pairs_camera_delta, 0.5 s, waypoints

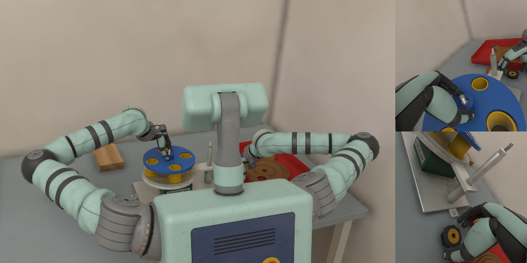R 128 167 1408, -5 89 45, -78 -32 54, 51, tips 13 8 105, 20 71 105, 5 72 105. L -93 76 1309, 38 86 33, -18 42 -89, 16, tips 12 -20 104, 12 -59 105, 5 -37 53. Base. Camera 812, 5 -89 -45

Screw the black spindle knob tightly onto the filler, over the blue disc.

R: position x=-2 y=+11 z=+5 grip=-1 thumb thumb_x=+0 thumb_y=+0 thumb_z=+0 index index_x=+0 index_y=+1 index_z=+0 middle middle_x=+0 middle_y=+0 middle_z=+0 | L: position x=+0 y=+1 z=-1 rotation rx=-0.1 ry=-0.1 rz=+0.0 grip=+11 thumb thumb_x=+1 thumb_y=+8 thumb_z=+0 index index_x=+1 index_y=-9 index_z=+0 middle middle_x=+0 middle_y=+1 middle_z=+5 | base forward=+0 left=+0 turn_left=+0.0
